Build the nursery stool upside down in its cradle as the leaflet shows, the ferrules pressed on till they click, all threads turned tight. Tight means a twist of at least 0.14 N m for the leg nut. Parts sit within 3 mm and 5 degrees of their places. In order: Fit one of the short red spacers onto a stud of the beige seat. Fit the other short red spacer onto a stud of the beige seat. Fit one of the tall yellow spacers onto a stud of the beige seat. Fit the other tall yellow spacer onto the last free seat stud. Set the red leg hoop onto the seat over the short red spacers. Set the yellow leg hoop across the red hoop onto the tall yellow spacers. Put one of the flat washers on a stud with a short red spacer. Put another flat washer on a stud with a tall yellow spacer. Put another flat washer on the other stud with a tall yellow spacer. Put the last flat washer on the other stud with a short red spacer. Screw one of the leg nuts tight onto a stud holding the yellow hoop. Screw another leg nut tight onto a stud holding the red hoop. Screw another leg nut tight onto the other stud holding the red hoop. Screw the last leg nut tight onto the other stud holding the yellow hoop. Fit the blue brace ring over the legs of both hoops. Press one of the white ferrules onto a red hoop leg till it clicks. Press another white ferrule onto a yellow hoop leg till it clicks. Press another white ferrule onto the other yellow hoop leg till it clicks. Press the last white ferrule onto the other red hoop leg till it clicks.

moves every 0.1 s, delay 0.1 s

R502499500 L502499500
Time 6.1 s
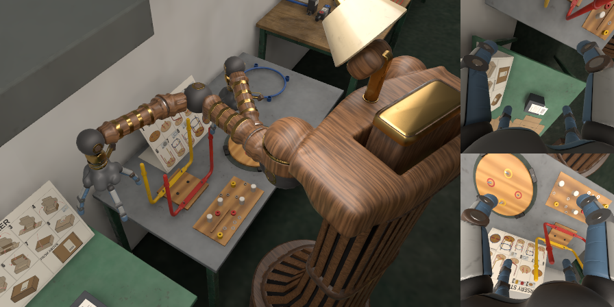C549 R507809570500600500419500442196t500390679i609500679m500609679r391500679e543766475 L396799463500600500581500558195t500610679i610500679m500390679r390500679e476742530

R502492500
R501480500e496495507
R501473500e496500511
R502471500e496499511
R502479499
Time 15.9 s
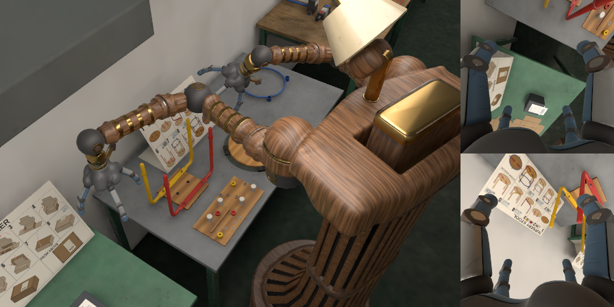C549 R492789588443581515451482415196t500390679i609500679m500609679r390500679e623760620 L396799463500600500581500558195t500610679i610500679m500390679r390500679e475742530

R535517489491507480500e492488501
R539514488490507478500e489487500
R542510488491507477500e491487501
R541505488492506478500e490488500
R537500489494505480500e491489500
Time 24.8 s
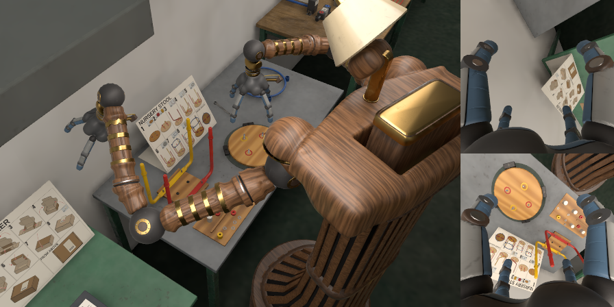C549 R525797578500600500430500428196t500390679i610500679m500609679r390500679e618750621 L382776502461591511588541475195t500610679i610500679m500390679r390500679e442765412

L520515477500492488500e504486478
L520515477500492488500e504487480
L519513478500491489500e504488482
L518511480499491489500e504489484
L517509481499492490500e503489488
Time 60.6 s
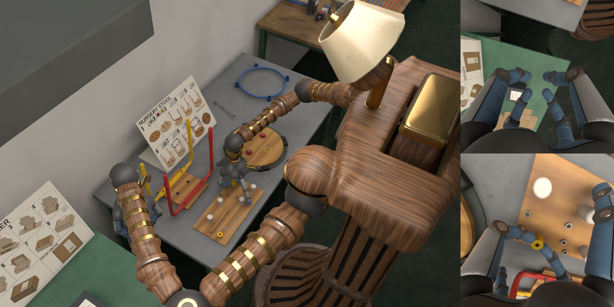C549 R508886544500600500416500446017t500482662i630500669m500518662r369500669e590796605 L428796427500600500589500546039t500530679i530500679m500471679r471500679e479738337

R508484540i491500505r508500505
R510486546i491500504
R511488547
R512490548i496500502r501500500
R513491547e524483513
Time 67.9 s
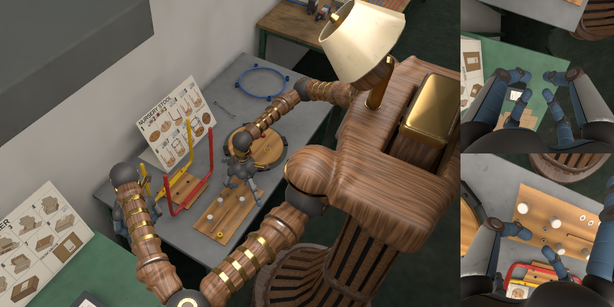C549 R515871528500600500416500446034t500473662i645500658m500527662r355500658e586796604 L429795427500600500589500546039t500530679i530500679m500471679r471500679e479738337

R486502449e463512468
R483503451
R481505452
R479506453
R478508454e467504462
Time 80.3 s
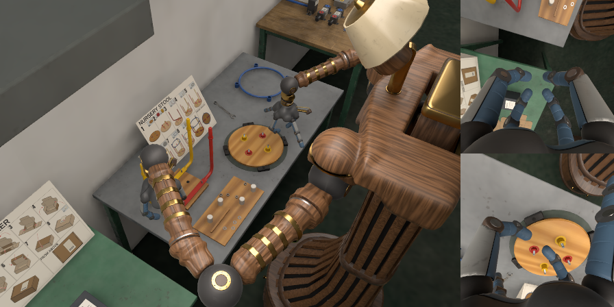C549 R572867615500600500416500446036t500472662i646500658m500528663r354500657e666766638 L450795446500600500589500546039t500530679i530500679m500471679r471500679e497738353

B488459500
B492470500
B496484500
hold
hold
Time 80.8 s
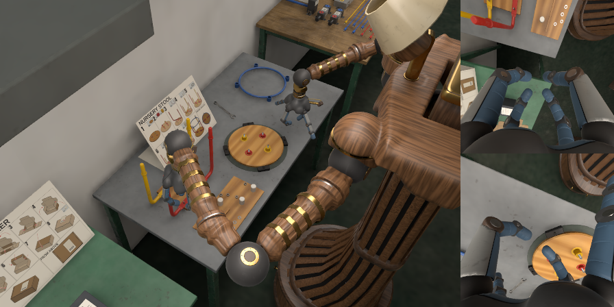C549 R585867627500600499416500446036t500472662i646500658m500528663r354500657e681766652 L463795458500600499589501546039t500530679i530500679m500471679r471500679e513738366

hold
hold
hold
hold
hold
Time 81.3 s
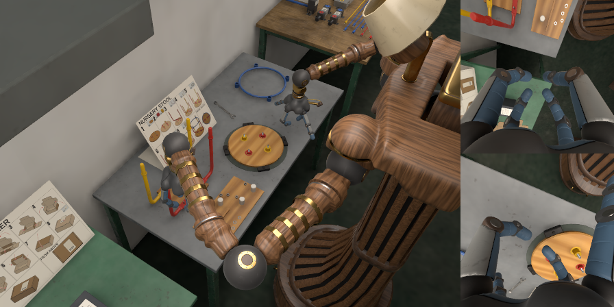C549 R585867626500600500416500446036t500472662i646500658m500528663r354500657e681766652 L462795457500600500589500546039t500530679i530500679m500471679r471500679e513738366

hold
hold
Rt500497503i498500501m500503503r502500501
Rt500479514i490500508m500521514r510500508
Rt500451520i478500515m500543519r522500515
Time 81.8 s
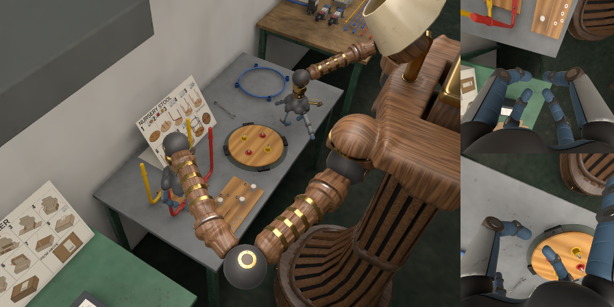C549 R585867626500600500416500446041t500470665i644500659m500530665r356500659e681766652 L462795457500600500589500546039t500530679i530500679m500471679r471500679e513738366

Rt500438513i471500517m500569512r530500517
Rt500444502i474500513m500555503r526500514
Rt500466496m500538496r515500507
hold
hold
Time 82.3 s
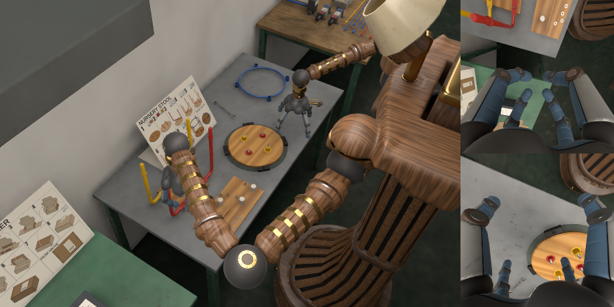C549 R585867626500600500416500446193t500393680i611500678m500605680r389500678e681766652 L462795457500600500589500546039t500530679i530500679m500471679r471500679e513738366

hold
Rr501500500
R497496497500501500500t500511500i494500500m500494500r506500500 L500499501t500499500i499500500m500501500r501500500
R491489492500503500500t500513500i488500500m500489500r512500500 L499499504
R483483487500505500500t500511500i488500500m500488500r512500500 L498499506
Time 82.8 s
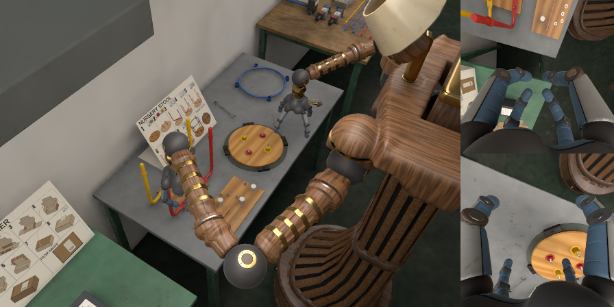C549 R584866625500600500415500447188t500397679i606500679m500605679r394500679e681766652 L462795457500600500589500546039t500529679i529500679m500471679r471500679e512738366

R476480482500506500500t500506500i489500500m500489500r511500500 L497500507
R473479479500507500500t500505500i488500500m500489500r511500500 L496500507
R472479478500507500500t500504500i488500500m500489500r511500500 L496500508
R472479478500507500500t500505500i488500500m500489500r511500500 L496500510
R472479479500507500500t500507500i488500500m500489500r511500500e462500502 L495501511
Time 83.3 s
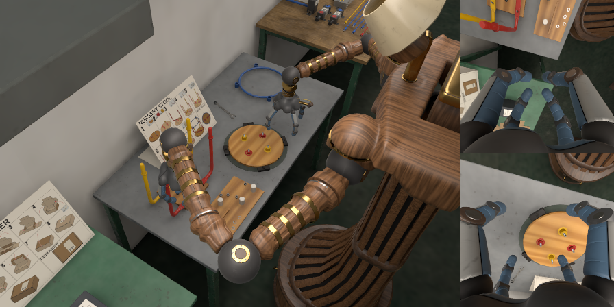C549 R569854615501600500409500458158t500408679i586500679m500586679r413500679e666768654 L459796462500600500589500546038t500529679i529500679m500472679r472500679e509738370

R472479479500508500500t500508500i488500500m500488500r511500500e462498501 L494502513
R472478479500508501500t500509500i488500500m500488500r512500500e462499499 L494502514
R472478478500507501500t500509500i488500500m500488500r512500500e463499498 L494501514
R473478478500507500500t500509500i488500500m500488500r512500500e463499497 L494501514
R473477479500508500500t500509500i488500500m500488500r512500500e461497495 L493501514
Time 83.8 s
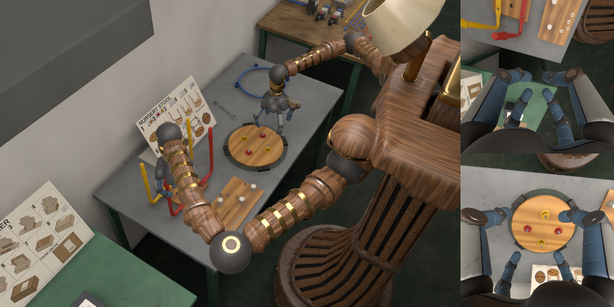C549 R553842603500600500404500473127t500422679i568500679m500568679r431500679e646767654 L455797469500600500589500546038t500529679i529500679m500472679r472500679e504738376

R473478479500508500500t500509500i488500500m500488500r512500500e463496495 L493502515
R474477480500509501500t500511500i488500500m500488500r512500500e464495493 L493502515
R474476480500509501500t500512500i488500500m500488500r512500500e464494492 L494502515
R474476481499509500500t500512500i488500500m500487500r513500500e464493491 L494501514
R473477481499509500500t500512500i488500500m500487500r513500500e463492489 L494502514500501501500
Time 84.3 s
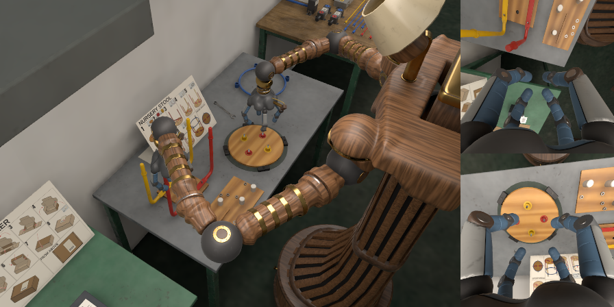C549 R537830591501600500401501489092t500439679i549500679m500550679r449500679e625764651 L451799477500600500589500546038t500529679i529500679m500472679r472500679e498739384

R471478482500510501500t500513500i487500500m500487500r513500500e464491488 L493502515
R470479482500510501500t500513500i487500500m500487500r513500500 L493502515
R470480482500510501500t500513500i489500500m500489500r512500500 L494501515
R469481483500511501500t500513499i494500499m500494499r506500499 L494501515
R468481483500511501500t500513499i496500499m500496499r505500499 L494502515
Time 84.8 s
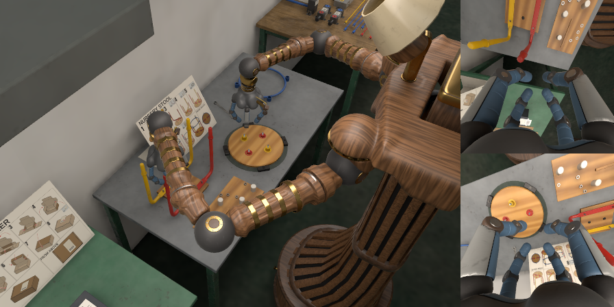C549 R520818581501600500400501509053t500460679i531500679m500532679r468500679e605759644 L446800485500600499589500545038t500529679i529500679m500472679r472500679e493739392

R468482484500510501500t500503499i493500498m500493498r507500498e466487481 L494502514e491500516
R468483484500510501500t500509495i481500491m500480491r520500491e467486480 L494502514e492499516
R467483484500511501500t500503501i500500501m500500501r500500501e468488478 L494501514e491500516
R467483484500511501500t500506498i494500497m500494497r506500497 L495502513
R467483484500511501500t500514494i484500491m500484491r516500491 L496502510
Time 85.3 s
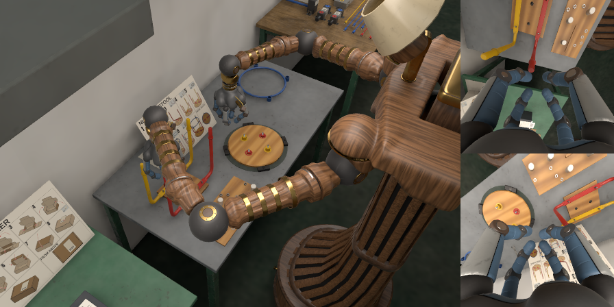C549 R501809572501600500405501530030t500472677i521500676m500521676r479500676e587753633 L441802493500600499589500545038t500529679i529500679m500472679r472500679e489739400

R467484484500511501500t500498501i506500502m500506502r495500502 L497503508
R467486483500511501500t500494504i513500506m500513506r487500506 L499503506
R471494486500509501500t500492505e476491475 L499503505
R480505490501506501500 L499503505
R490509496501504502500 L500503505
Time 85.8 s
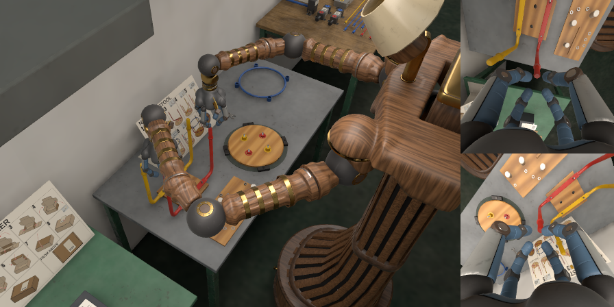C549 R483803563502600500412502548037t500471679i527500678m500527678r473500678e571747619 L439805497500600500589500545038t500529679i529500679m500472679r472500679e488740404

R498505499
hold
R502499500
hold
R502504501 L502503500
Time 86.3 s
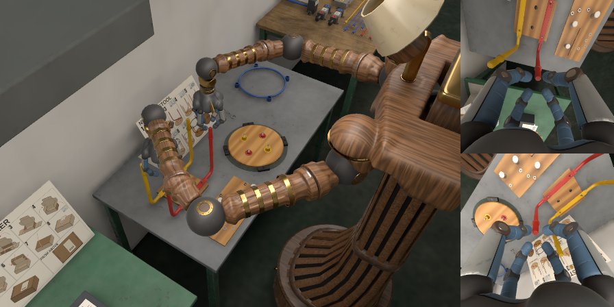C549 R481805562500600500414500550038t500471679i528500679m500528679r472500679e569748617 L439805498500600500589501545038t500529679i529500679m500472679r472500679e487741405

R504511502 L503511500
R504518502 L503518500
R504522502 L503522501e500511503
R503521501 L502520501
R502515501 L502514500
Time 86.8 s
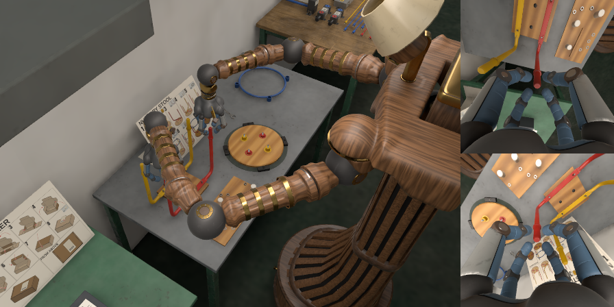C549 R482814563500600500413500550038t500471679i528500679m500528679r471500679e571752617 L440814498500600500589500545038t500529679i529500679m500472679r472500679e488745405

R502509500 L502508500
hold
hold
hold
hold
R501499501
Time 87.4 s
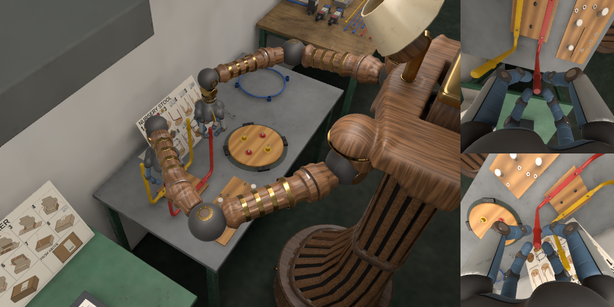C549 R482817563500600500414500550038t500471679i528500679m500528679r471500679e571755617 L440818498500600500589501545038t500529679i529500679m500472679r472500679e488747405

R502499501
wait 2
R502499501
hold
Rt500503500i498500500m500497500r503500500 Lt500498500i497500500m500503500r503500500
Rt500505500i495500500m500495500r505500500 Lt500495500i495500500m500505500r505500500
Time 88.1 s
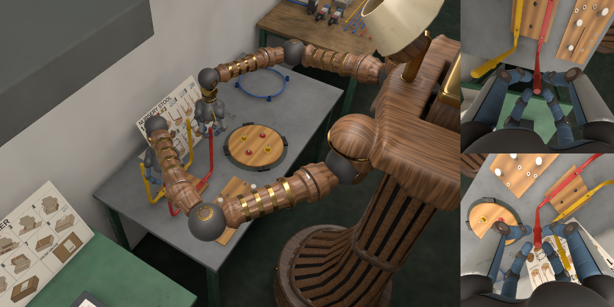C549 R482817563500600500414500550038t500471679i528500679m500528679r471500679e571755617 L440818498500600500589501545038t500529679i529500679m500472679r472500679e488747405

Rt500505500m500495500r505500500 Li495500500m500505500r505500500
Rt500505500i495500500m500495500r505500500 Lt500495500i495500500m500506500r506500500
Rt500505500i495500500m500495500r505500500 Lt500495500i495500500m500506500r506500500
Rt500505500i495500500m500495500r505500500 Lt500495500i495500500m500506500r506500500
Rt500505500i495500500m500494500r506500500 Lt500495500i494500500m500506500r506500500
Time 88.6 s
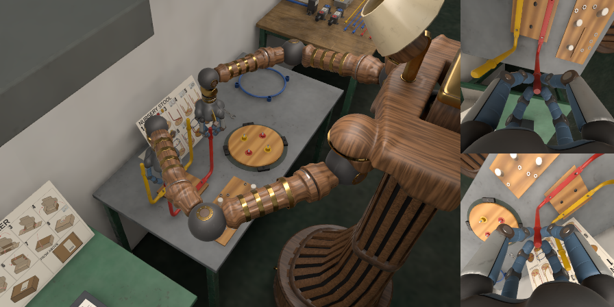C549 R482817563500600500414500550024t500479679i522500679m500522679r478500679e571755617 L440818498500600500589500545023t500522679i522500679m500479679r479500679e488747405

Rt500505500i495500500m500494500r506500500 Lt500495500i494500499m500506499r506500499
Rt500505500i495500500m500494500r506500500 Lt500495500i494500499m500506499r506500499
Rt500500499i499500499m500499499r506500499 Lt500499500i498500499m500503499r503500499
Rt500504498i494500497m500493496r506500497 Lt500494496i489500494m500511494r511500494
Rt500510494i485500491m500484490r514500491 Lt500488492i481500488m500520488r519500488
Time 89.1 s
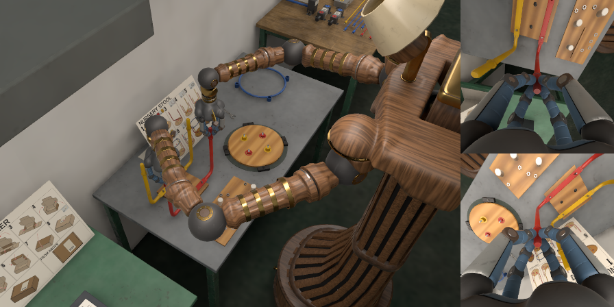C549 R482817563500600500414500550014t500484680i518500680m500517681r484500680e571755617 L440817498500600500589501545014t500517680i517500680m500484680r484500680e488747405

Rt500513493i482500489m500481489r517500489 Lt500484490i476500485m500524484r524500484
Lr523500485
R502497500t500511494i483500490 L502497500
R502491500 L502491500
R501485500i482500490m500481489 L502485500
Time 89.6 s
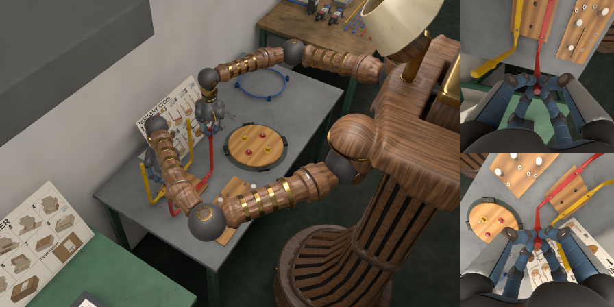C549 R482817563500600500413500550012t500485678i516500679m500516679r486500679e571755617 L440817498500600500589500545011t500516678i516500678m500485679r486500679e488747405

R502482500e496490498 L502482501
R503482501t500512493i481502489r517500489e496487499 L503480502
R507479505t500513493i479503488m504478487r519502488 L507477506
R513476511t500514492i477503486m505475485r521503487 L513476512e495487510
R523482521i476503485m505474484 L523482522e494490514
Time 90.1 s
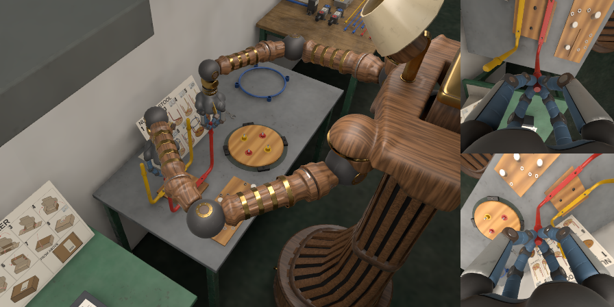C549 R484806565500600500414500550010t500487678i517498679m497516679r487498678e573749621 L442806500499600500589501545011t500516678i516501678m501485679r486499679e487741405

R531490530m506475484 L532490531e493497519
R535497534i476503485r520504487 L536497535i478498486m498523486r522502486e492502524
R535501534499500499500 L536500535e492505526
R535502533 L536502533e493505525
R535501532i476504485m507475484e534495525 L536501533e493504527
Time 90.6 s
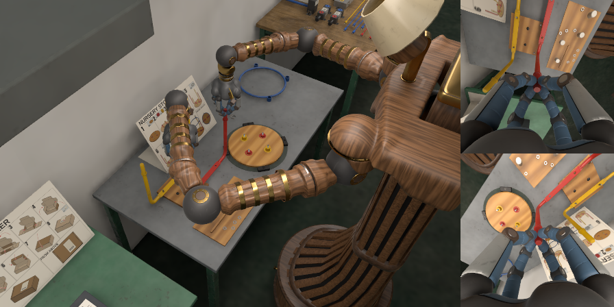C549 R500804582499600500414500550010t500487678i517499679m498516679r487499678e587750634 L458804516499600499589501545011t500516678i516500678m501485679r486499679e484740414

R536500532e536486526 L536499533e494503528
R536498533e537490523 L536498533e493503530
R536495533m508474484r519504488e537497520 L536495533e494501533
R537493532e537501518 L536492533m498523485r522503485e496499534
R537493532e538500516 L536491533e496498535
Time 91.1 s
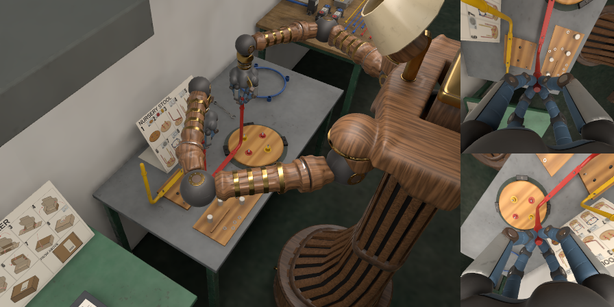C549 R519803600499600500414500550010t500487678i517499679m498516679r487499678e609747648 L477804534499600499589501545011t500515678i516500678m501485679r486499679e481741429

R536493532e538499514 L536492533e497498537
R535494532t500512493i476505485m509474484r518505489e538500512 L535494533e498499538
R534496533e539497511 L534496534e500500540
R533498533e540483510 L533498534e501502542
R533500533m510473483e540482509 L533499534e504501542
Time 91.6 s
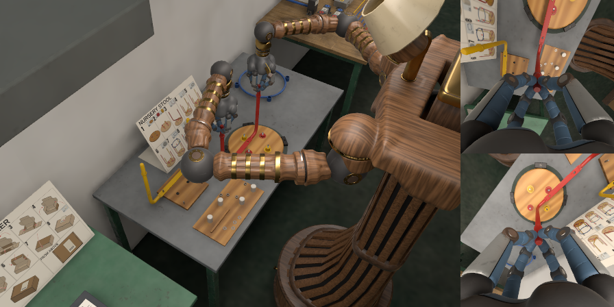C549 R539801619500600500414500550010t500487678i517499679m498517680r487499678e633746656 L496801553499600499589501545011t500515678i516500678m500485679r485499678e480739449

R533501533e539494505 L533501534i478497486r522504486e504502541
R532502531e536502503 L532503532e506503539
R527504526e529504501 L527504527e506504533
R521506520e522504500 L521505521e506503527
R512508512t500511493i475505484m511473482r517506489 L513508512
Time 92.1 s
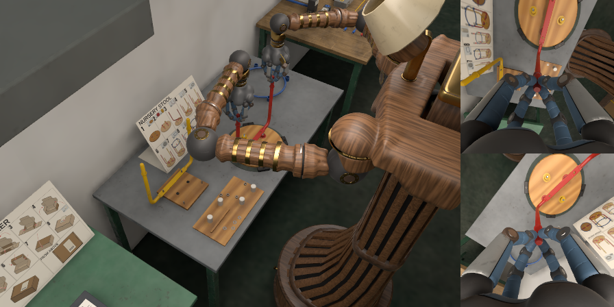C549 R555803636500600499414500550010t500487678i517499679m498517680r487499678e655742659 L513803571499600499589501545011t500515678i516500678m500485679r485499678e482739470

R506508504 L506509505
R502505499 L502505500
R500501498m512473482r516506490
hold
Lm497523485r522505486
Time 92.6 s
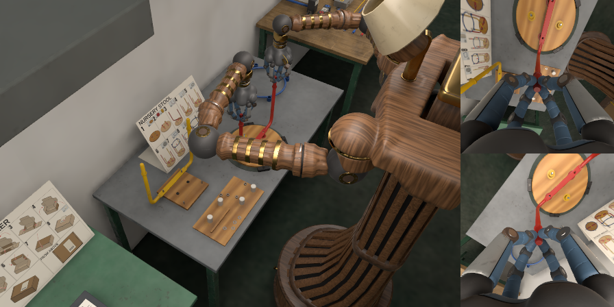C549 R558806639500600500414500551010t500487678i517499679m499517679r487499678e660744659 L515806573500600499589501545011t500516678i516500678m500485679r485499678e483741474

L500499500
R500499501 L498499502500501500500
R499499502500501500500t500510494i475506484r516506491 L498499504
L499499503
R500498499 L500498501501500500500
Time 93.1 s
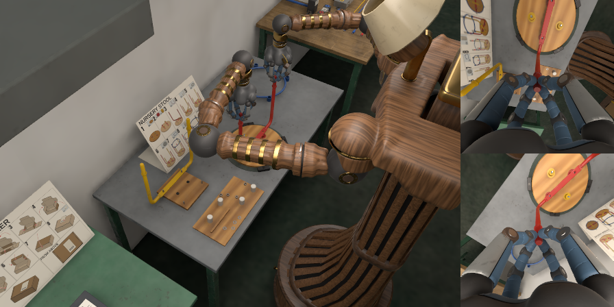C549 R558806640500600500414500552010t500487678i517499679m499517679r487499678e660744659 L514806575500600499590501544011t500516678i516500678m500485679r485500678e484741476

L500498499
hold
L501499498
R500502498 L501502498
R500506498500499500500t500509495m511472482r515507491 L502506498500499500500
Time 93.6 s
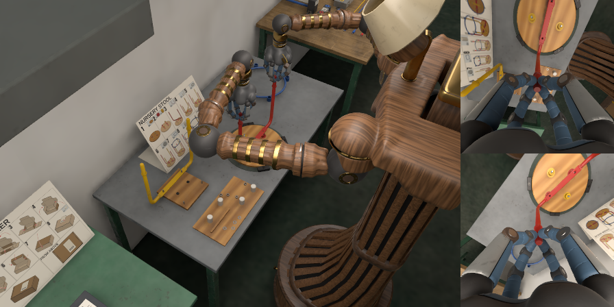C549 R557806640500600500414500552010t500487678i517499679m499517680r487499678e660744659 L514806575500600500590500544011t500516678i516500678m500485679r485500678e484742476

R500507498 L501507499i479496487
R501507498 L501507499
R501507498 L501507499
R500506498 L501507499
R500503498i474507483r515508491
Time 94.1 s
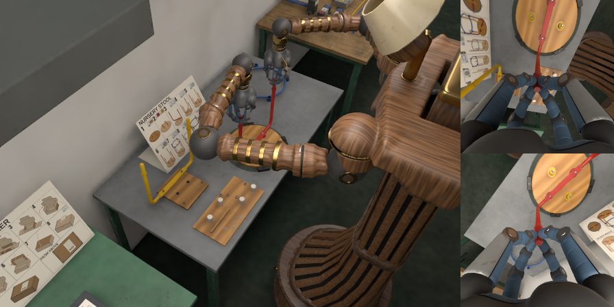C549 R558811640500600500414500551010t500487678i517499679m498517680r487499678e660747659 L515811575500600499590500544011t500516678i516500678m500485679r485500678e484744476

hold
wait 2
Rt500504498i486504493m504485492r508504496 L500501499t500492496i489498494m498512493r512503494
Rt500499500i499500500m500499500r501500500 Lt500501500i499500500m500501500r501500500
Ri501500500m500501500r499500500 Li501500500m500499500r499500500
Rt500499500i501500500m501501500r499500500 Lt500502500i501500500m500499500r499500500
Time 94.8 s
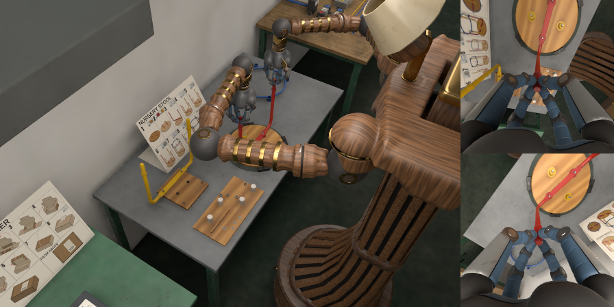C549 R557811640500600500414500551013t500486678i518499679m498518680r486499679e660747659 L515811575500600500590500544013t500517679i517500679m500484679r484499679e484745476

Rt500498499i502500499m501502499r498501499 Li502500499m500499499r499501499
Rt500497499i502500499m501502499r497500499 Lt500503500i503500500m500498499r498501499
Rt500491500i508501499m501508499r490501500 Lt500508500i509500500m500490499r490501499
R501498498t500488502i511501500m501510500r487500501 Lt500510500i510500500m500486499r486501499
Ri508501500m501508500 Lm500490500r490500500
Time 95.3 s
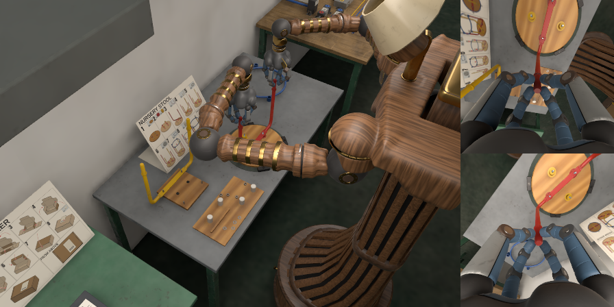C549 R557812640500600499414500551025t500479678i523499678m499523679r480500678e660748659 L515812575500600500590500544026t500523678i523500678m500478678r478500678e484745476

Rt500495501i503500501m501504500r494500501 Lm500496501r496500501
Li502500501
hold
R500495498 L501495498
R500488498 L501488498e500493502
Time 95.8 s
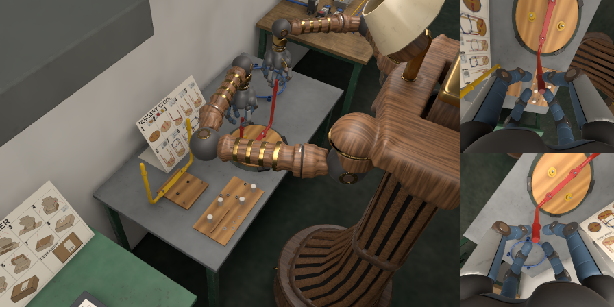C549 R557812640500600500414500551038t500471679i529500679m500529679r472500679e660748659 L515812575500600500590500545038t500528678i529500679m500471679r471500679e484745475

R500483498 L500483498e499489500
R499482498 L499482498
R496484496 L496483496501500500500
R491486493500499500500e486490501 L491485493
R484489488500498500500 L485488489
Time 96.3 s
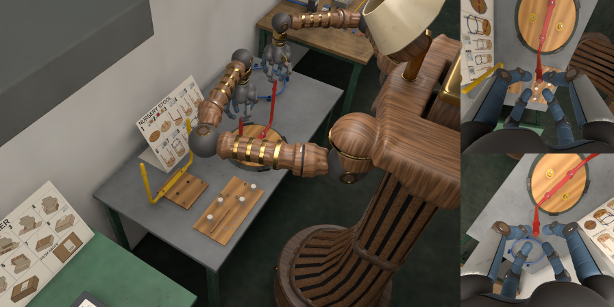C549 R556803639500600500414500551038t500471679i529500679m500529679r472500679e659744659 L513803574500600501590500545038t500528678i529500679m500471679r471500679e483740474

R477491484500497500500 L479490486
R470493480500496500500 L471493482e496496482
R463497476501495500500 L465496478e495496475
R458500473501495500500e451498493 L461497475e495499472
R457501472500495500500e450498490 L458498473e496501473
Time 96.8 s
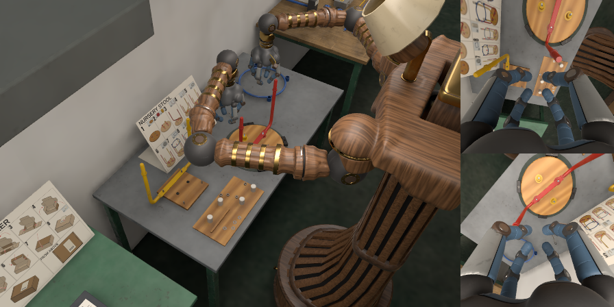C549 R537801628501600500410501543038t500471679i529500679m500529679r472500679e636740658 L496799564500600501590500545038t500528678i529500679m500471679r471500679e480738460

R457501473500495501500e450498488 L457500472e498501474
R458502472500495501500 L457502472e498503474
R458501472500495501500 L457501473e499501477
R457501472500494501500 L456500473e500502479
R457501473501494501500 L456501473e500499482
